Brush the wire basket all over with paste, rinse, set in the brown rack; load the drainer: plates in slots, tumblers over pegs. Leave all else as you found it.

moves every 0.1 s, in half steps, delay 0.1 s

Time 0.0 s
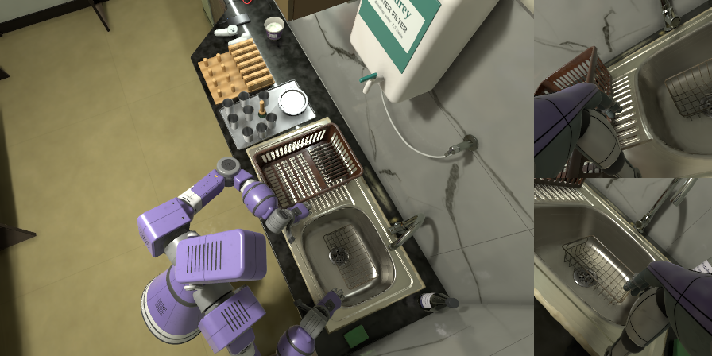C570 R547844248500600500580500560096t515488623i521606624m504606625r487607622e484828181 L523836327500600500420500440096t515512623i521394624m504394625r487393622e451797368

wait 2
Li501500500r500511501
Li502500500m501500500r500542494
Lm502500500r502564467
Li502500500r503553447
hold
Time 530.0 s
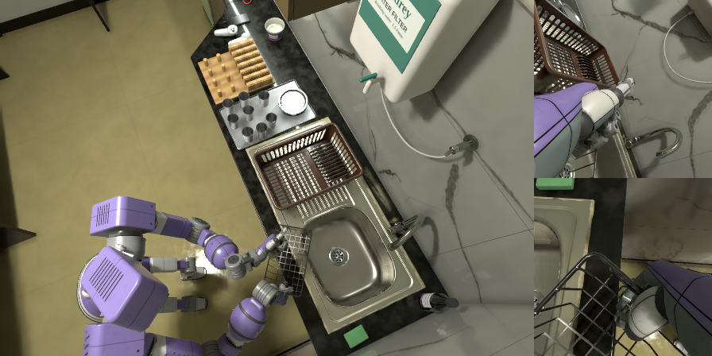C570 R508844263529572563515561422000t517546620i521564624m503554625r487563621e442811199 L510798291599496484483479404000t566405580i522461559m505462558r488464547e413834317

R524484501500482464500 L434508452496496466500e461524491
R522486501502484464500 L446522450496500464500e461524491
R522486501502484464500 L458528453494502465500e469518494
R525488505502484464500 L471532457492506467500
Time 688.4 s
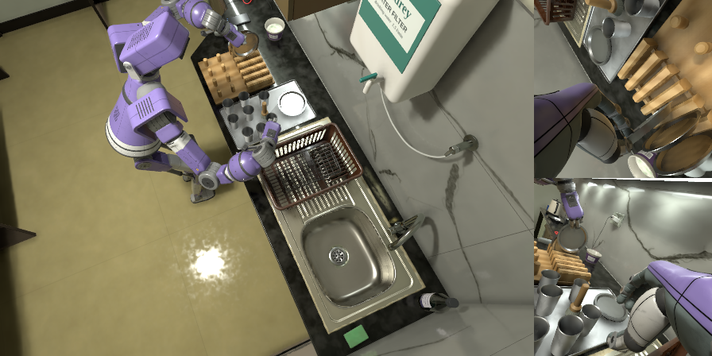C570 R492809420500590543533459585042t515518625i524575625m507575625r490540566e430821373 L457804546522563575434453559000t515460623i523447624m506445625r490457556e381782572

hold
L500510498504504498500t502489496i498506498m500507496
L500522498506508497500t502485494i498507497m500509495
L500536498508512497500i498508497
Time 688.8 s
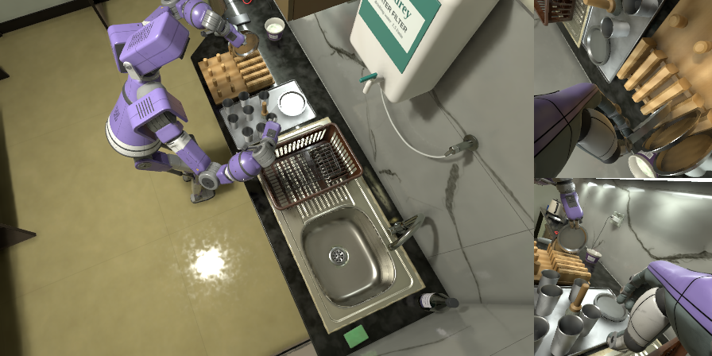C570 R492809420500590543533459585042t515518625i524575625m507575625r490540566e430821373 L457806546524561575436452560000t515460623i523448624m506446624r490457556e380783572

L500548500507512495500
L500552500t502485494
L500552498
L500546500
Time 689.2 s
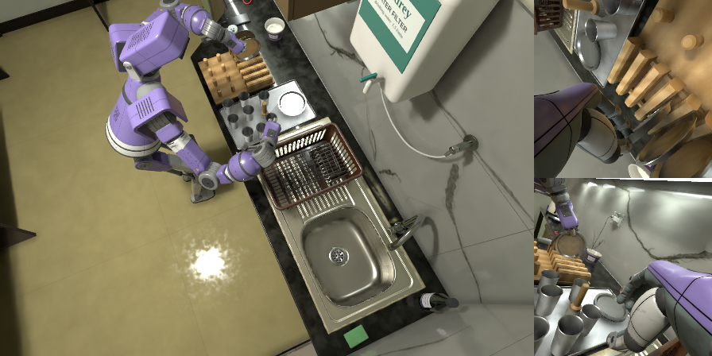C570 R492809420500590543533459585042t515518625i524575625m507575625r490540566e430821373 L457817546530558576438451561000t515460623i523448624m507446624r490457556e376788573

L500538500
L500526500
L500514500
L500506500
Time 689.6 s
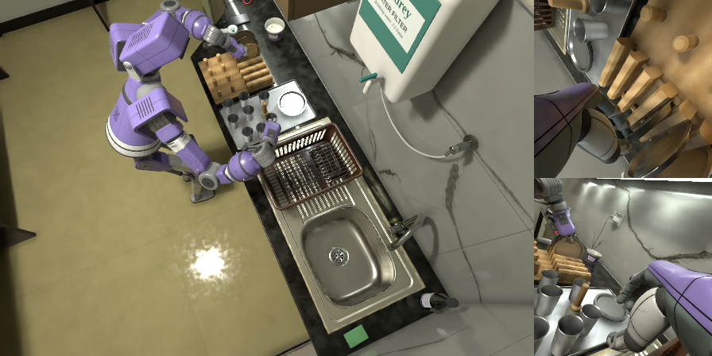C570 R492809420500590543533459585042t515518625i524575625m507575625r490540566e430821373 L458823546530558576438451561000t515460623i523448624m507446624r490457556e375790572

hold
hold
Lt501492497i499503499m499504498
Lt501500500i500499500m500500501
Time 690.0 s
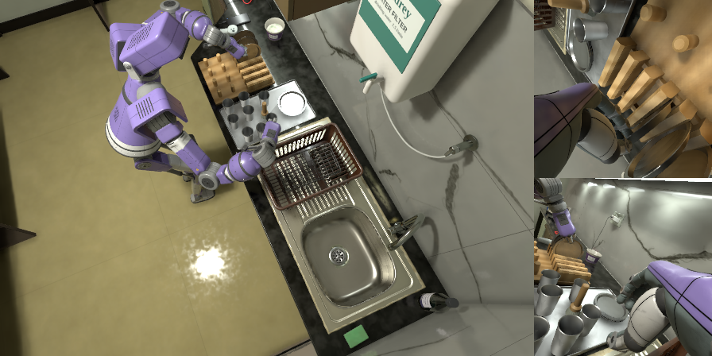C570 R492809420500590543533459585042t515518625i524575625m507575625r490540566e430821373 L458823546530558576437452561000t514461623i523449624m507446624r490457556e375790572

Lt500501500m500499500
Lt500501500i500498500m500498500
Lt501501500i500498500m500497500
Lt501502500i500497500m500497500
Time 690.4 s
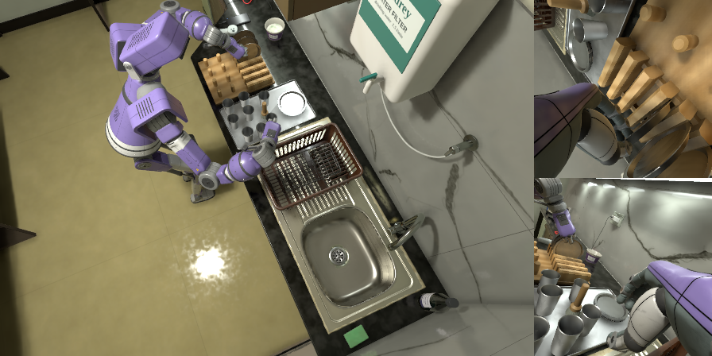C570 R492809420500590543533459585042t515518625i524575625m507575625r490540566e430821373 L458823546530558576438451561003t514463623i523447624m507444624r490457556e375791572

Lt501510500i501489500m500490500r500502504
Lt501511501i501488501m500490501r500501505
Li501489501m500491501r500501505
Lt500504501r500501505
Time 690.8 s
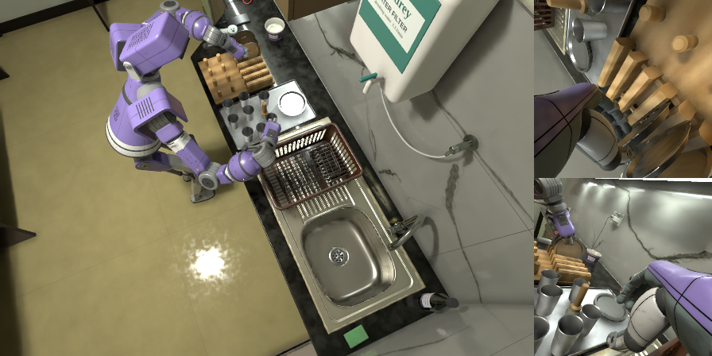C570 R492809420500590543533459585042t515518625i524575625m507575625r490540566e430821373 L458823546529558576438451561024t515473624i524435625m507434625r490458561e375791572

Lr500501504
Lr500501504
hold
hold
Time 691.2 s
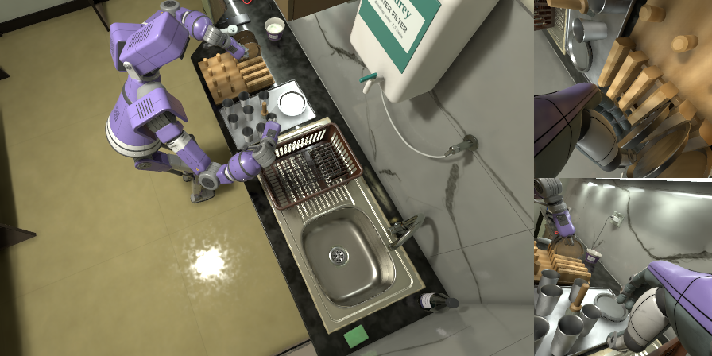C570 R492809420500590543533459585042t515518625i524575625m507575625r490540566e430821373 L458823546529558576438451561027t515475624i524433625m507432625r490459565e375791572

L498494498
L494486497
L489470495m499500500
L485454492
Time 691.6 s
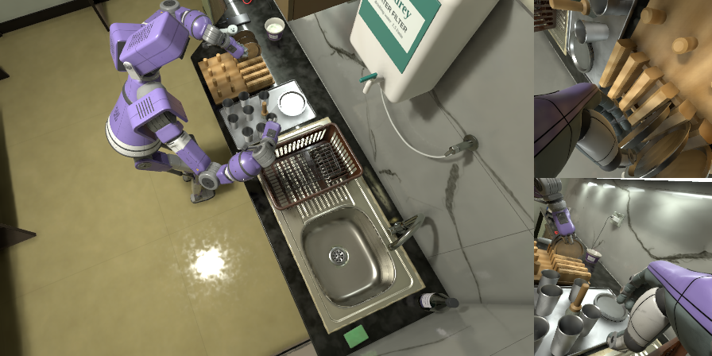C570 R492809420500590543533459585042t515518625i524575625m507575625r490540566e430821373 L456820545529558576438451561027t515475624i524433625m507432625r490459566e375789573

L495454472492498501500e520476500
L512468450482494500500
L536488433474490499500
L557502422468488500500
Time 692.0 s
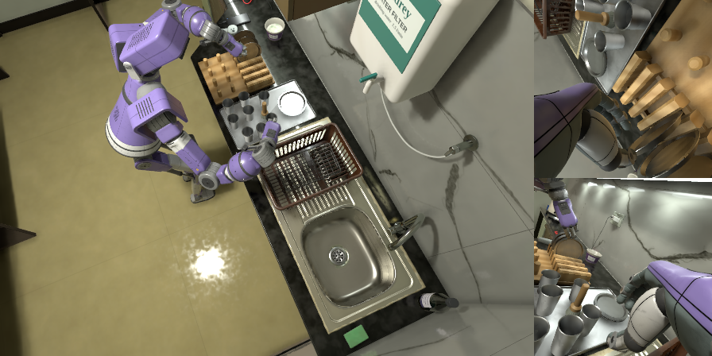C570 R492809420500590543533459585042t515518625i524575625m507575625r490540566e431821372 L458813536527566570435459564027t515475624i524433625m506432625r490459566e383787570

L569514423466488500500
L574522430466488498500
L577528438463488496500
L578530444463488494500
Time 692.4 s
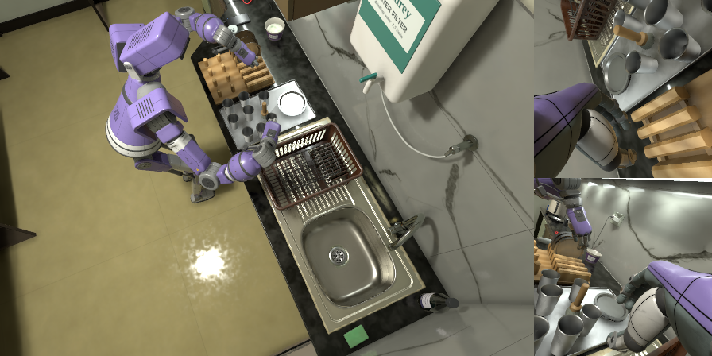C570 R492809420500590543533459585042t515518625i524575625m507575625r490540566e431821372 L474818520521583552429476566027t515474624i524433625m506432625r490459566e397793560

L577534450465486496500
L577536452465486496500
L573538455463488494500
L566540460463488494500
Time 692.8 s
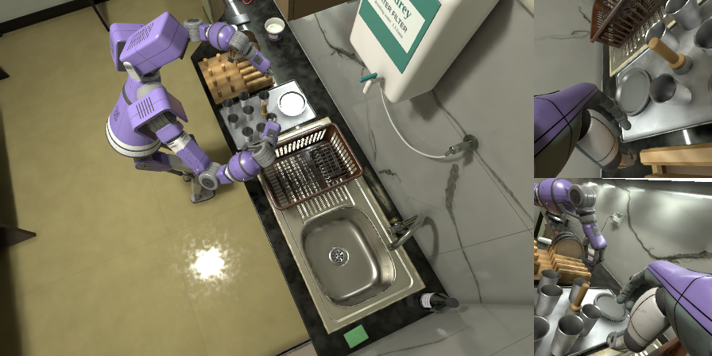C570 R493809420500590543533459585042t515518625i524575625m507575625r490540566e431821372 L490826508518593531422495562027t515474624i524433625m506432625r490459566e404799549

L560542462463488494500
L556544465463488494500
L546542468465488494500
L539544469465488496500
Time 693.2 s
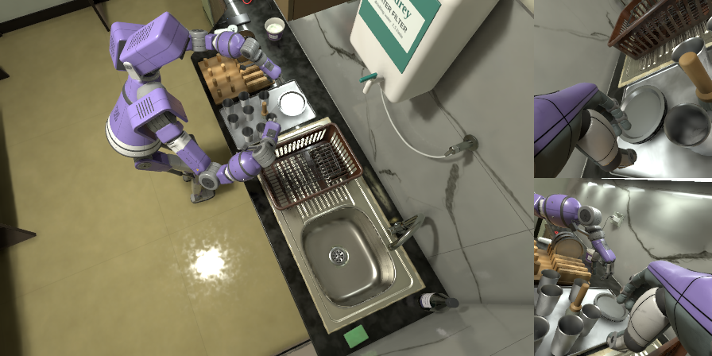C570 R493809420500590543533459585042t515518625i524575625m507575625r490540566e431821372 L501835499518598506417512554027t515474624i524433625m506432625r490459566e407805540

L529538474469490498500
L518528482477492497500e498516484
L509516491488494497500
L504508498
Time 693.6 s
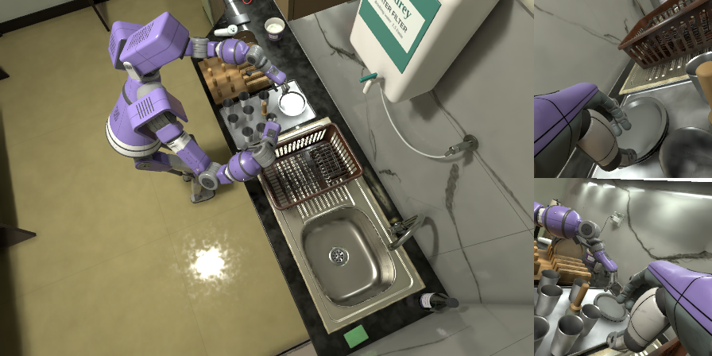C570 R492809420500590543533459585042t515518625i524575625m507575625r490540566e430821373 L506841494520598490414522546027t515474624i524433625m506432625r490459566e407809536

hold
L500500500
hold
L500504500
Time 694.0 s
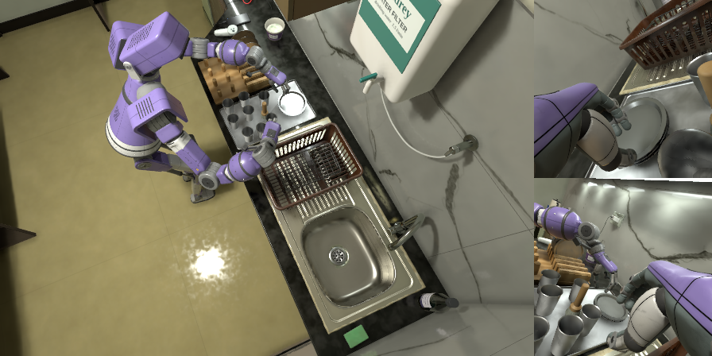C570 R492809420500590543533459585042t515518625i524575625m507575625r490540566e430821373 L506841494520598490414522545027t515474624i524433625m506432625r490459566e407809536

L500514500
L498526500
L498536500498500500500
L498540500
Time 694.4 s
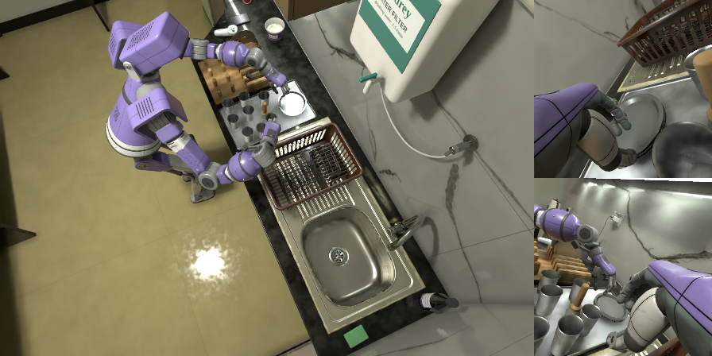C570 R492809420500590543533459585042t515518625i524575625m507575625r490540566e430821373 L506846494520597490414522545027t515474624i524433625m506432625r490459566e406811535

L498534500
L500524500
L500514500
L500508500
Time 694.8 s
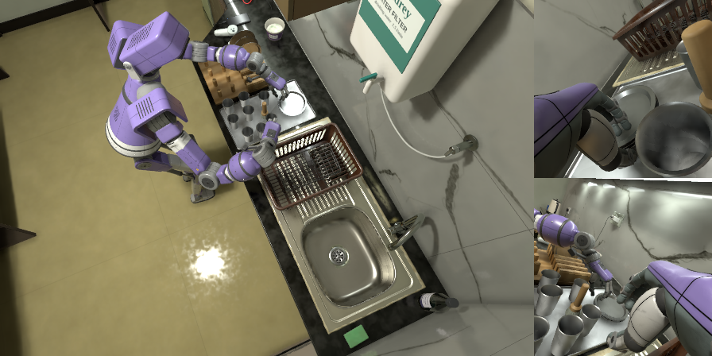C570 R492809420500590543533459585042t515518625i524575625m507575625r490540566e430821373 L506852494520597489414522545027t515474624i524433625m506432625r490459566e406813534

hold
hold
hold
Lt500495500i500504500m500505500
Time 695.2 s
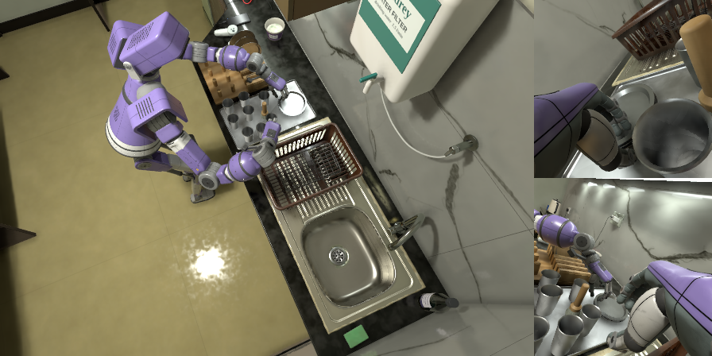C570 R492809420500590543533459585042t515518625i524575625m507575625r490540566e430821373 L506853494520597489414523545027t515474624i524433625m506432625r490459566e406813533

hold
Lt500495500i500505500m500505500
Lt500496500i500505500m500505500
Lt500496500i500505500m500505500
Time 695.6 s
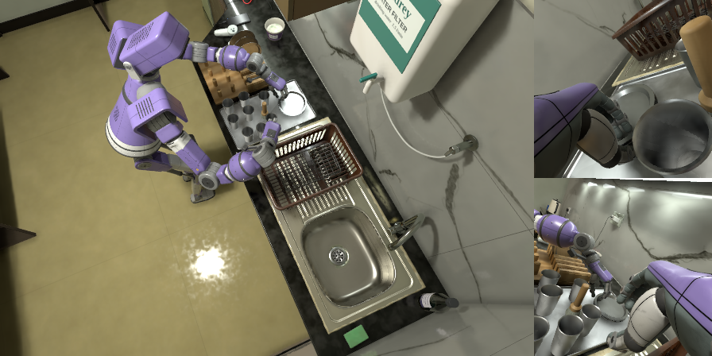C570 R492809420500590543533459585042t515518625i524575625m507575625r490540566e430821373 L506852493520597489414523545017t515469624i524438625m506437626r490459566e406813533

Lt500496500i500505500m500505500
Lt500496500i500505500m500506500
Lt500496500i500501500m500506500
Lt500495500m500506500
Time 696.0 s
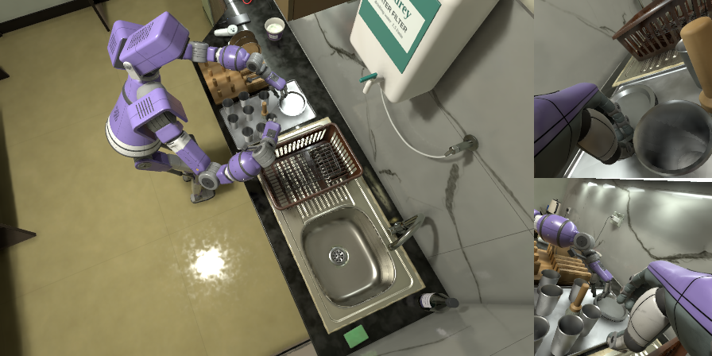C570 R492809420500590543533459585042t515518625i524575625m507575625r490540566e430821373 L506852493520597489414523545008t515465625i524442626m506442626r490459566e406813533

Lt500497499i499503499m500502498
Lt501492497i499506498m500505497r500500499
Lt501487495i498508498m500507496r500500497
Lt501486495m500508496
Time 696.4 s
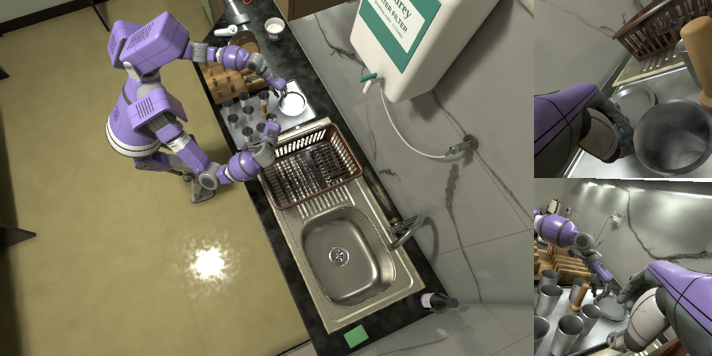C570 R492809420500590543533459585042t515518625i524575625m507575625r490540566e430821373 L506852494520597489414523545006t515463624i524443625m506442626r490459565e406813534

Li498508497r500500497
Li499508497r500500497
hold
Lm499507497r500499497
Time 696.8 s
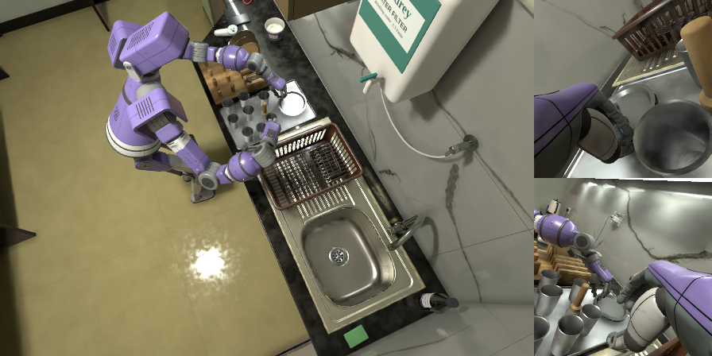C570 R492809420500590543533459585042t515518625i524575625m507575625r490540566e430821373 L506852493520597489414523545005t515463624i524443625m507443625r490459561e406813533

hold
L500498500r500499497
L500492500
L502482500
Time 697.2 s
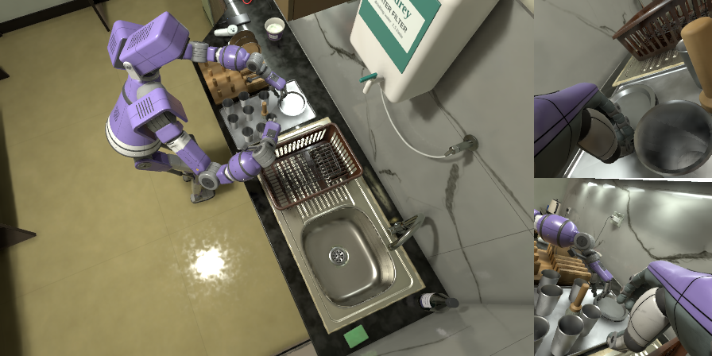C570 R492809420500590543533459585042t515518625i524575625m507575625r490540566e430821373 L506852493520597489414522545005t515463624i524444625m506444625r490458558e406813534

L504468500t502487495r500499498
L508454497
L513442492
L523436487500502500500
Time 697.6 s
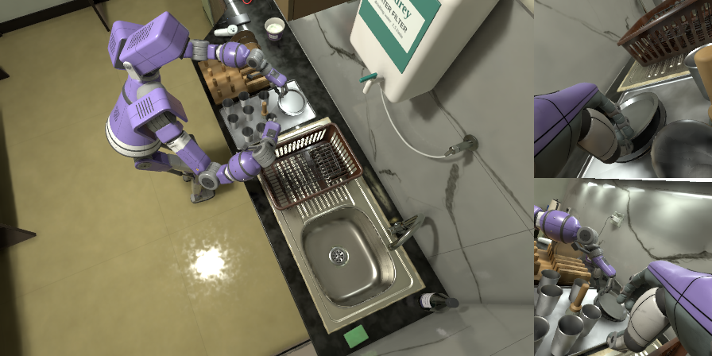C570 R492809420500590543533459585042t515518625i524575625m507575625r490540566e430821373 L507843493520597489414523545002t515462623i524444625m506444625r490457556e408810534

L532428482
L538428479
L542424479t501491497
L531426486504500500500
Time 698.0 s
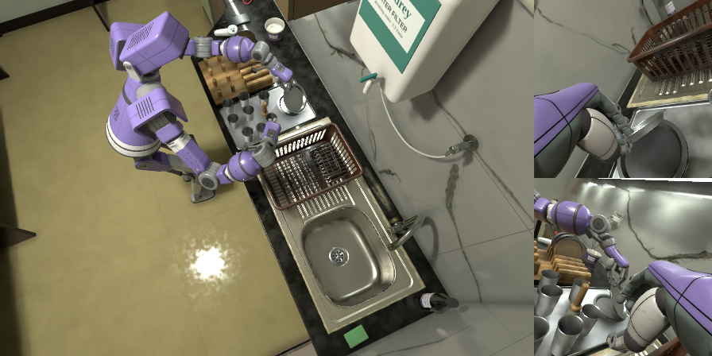C570 R492809420500590543533459585042t515518625i524575625m507575625r490540566e430821372 L515827489520597489414523546000t516460622i524445625m506445625r490457556e416799529

L512426499510502499500
L488436520518506500500
L464444539526512501500e493466543
L446454553532514500500e481474561
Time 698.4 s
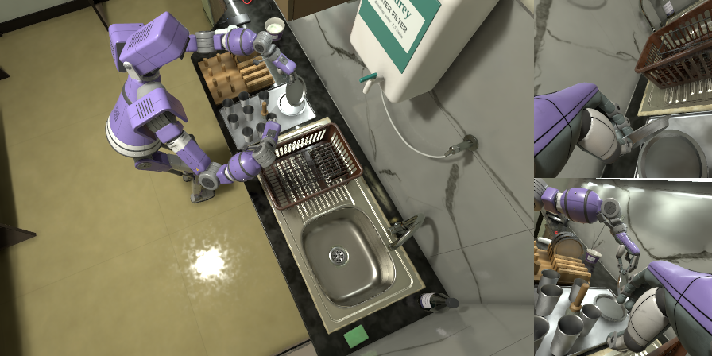C570 R493809419500590543533459585042t515518625i524575625m507575625r490540566e430821373 L513813493520598501416516552000t516459622i524445625m506445625r490457556e419791532

L432460557534514502500
L424466558535512504500
L417468559537512504500
L412474557537512504500t500492498i499506498m499506497
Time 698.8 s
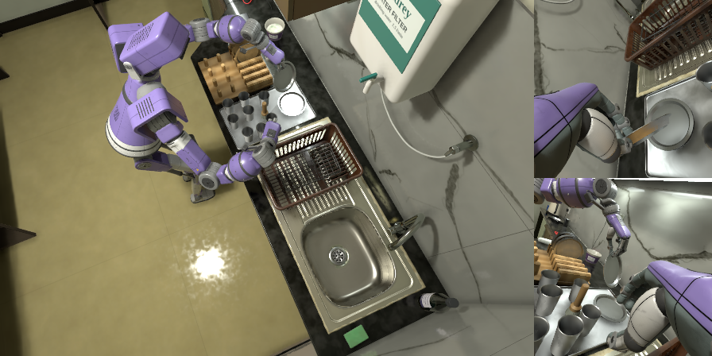C570 R492809420500590543533459585042t515518625i524575625m507575625r490540566e431821373 L498805506520595524422501562000t516459622i524445625m506445625r490457556e412787545

L411478559535512504500
L411484559535510506500
L412490557537510506500
L416498557537510506500
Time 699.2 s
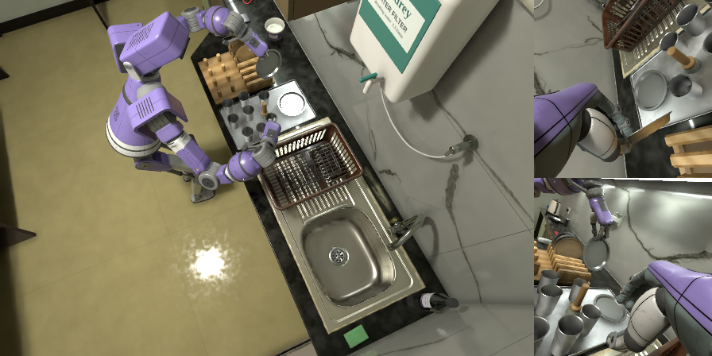C570 R492809420500590543533459585042t515518625i524575625m507575625r490540566e431821373 L479801519521586547427482566000t515460623i524446625m506445625r490457556e402784558

L426506555537508508500e453482542
L436512554537508508500
L448518551537508508500t501490496
L461520541531506506500
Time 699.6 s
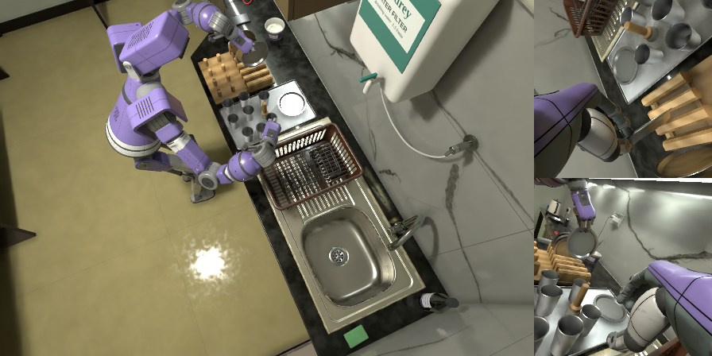C570 R492809420500590543533459585042t515518625i524575625m507575625r490540566e430821373 L465803532522571567433461563000t515460623i524447625m506445625r490457556e393781566

L475514529523504503500
L486508518514502502500
hold
L500500500
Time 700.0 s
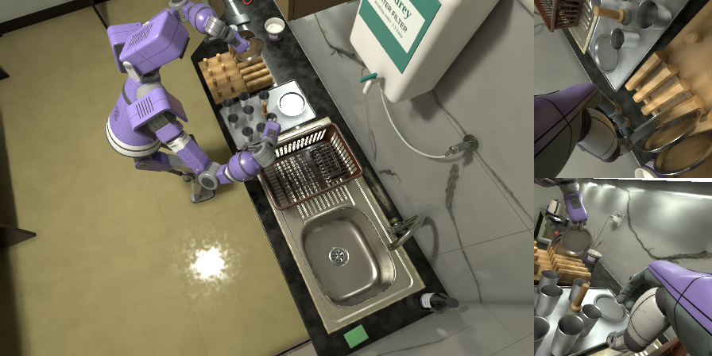C570 R492809420500590543533459585042t515518625i524575625m507575625r490540566e430821373 L461804537522563575435453559000t515460623i524447625m506445625r490457556e390781567

hold
hold
L500510500498504502500t501486495i498508497m500509496
L500520500498506502500t501484494m500510495
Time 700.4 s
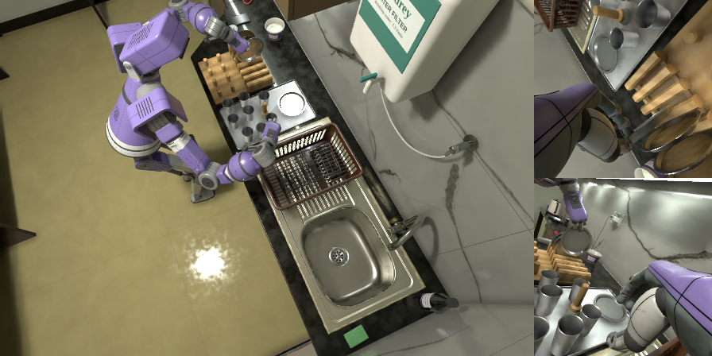C570 R492809420500590543533459585042t515518625i524575625m507575625r490540566e430821373 L462805536522563574436453560000t515460623i524447625m506445625r490457556e390782568

L500534500498506502500
L500546500499506504500i498508497
L500552500498504502500
L500552500
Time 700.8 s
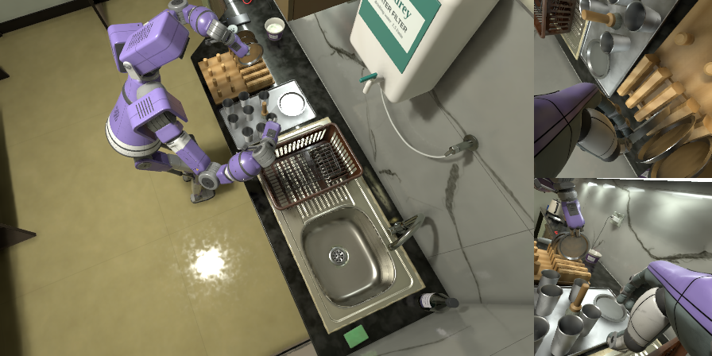C570 R492809420500590543533459585042t515518625i524575625m507575625r490540566e430821373 L462814536524565572439452563000t515459623i523447625m507445625r490457556e387786568

L500546498
L500536498
L500524500
L500512500
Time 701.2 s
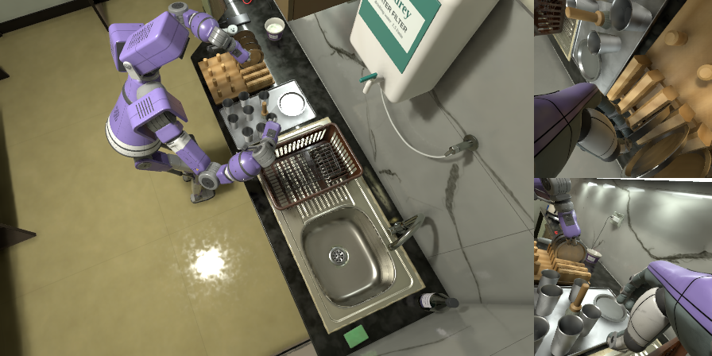C570 R492809420500590543533459585042t515518625i524575625m507575625r490540566e430821373 L462822536524565572439452563000t515459623i523447625m507445625r490457556e386790568

L500506500
hold
hold
Lt502488496i499505498m499507497
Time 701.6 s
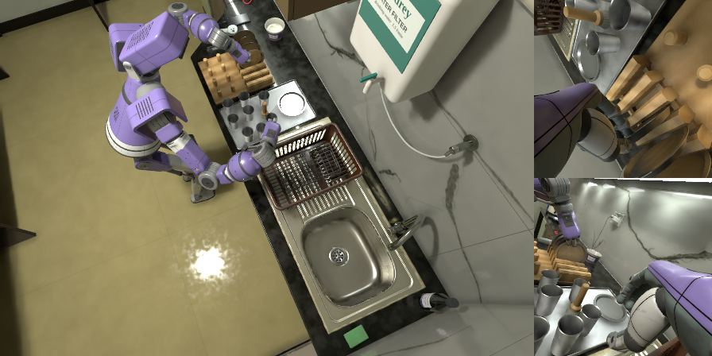C570 R492809420500590543533459585042t515518625i524575625m507575625r490540566e430821373 L462823536524565572439452563000t514460623i523448625m507446625r490457556e386790568

Lt501496499i500502499m500502499
Lt500501500i500499500m500499500
Li500498500m500498500
Lt500501500i500498500m500498500
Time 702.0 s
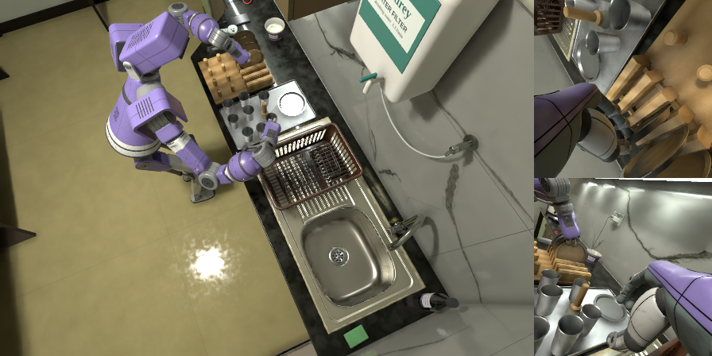C570 R492809420500590543533459585042t515518625i524575625m507575625r490540566e430821373 L462823536524565572439452563002t513462624i523447625m507445625r490457556e385790568

Lt501501500i500497500m500497500
L500502500t501506500i500493500m500494500r500501502
Lt502513500i500488501m500489500r500501505
Lt501511500r500501505
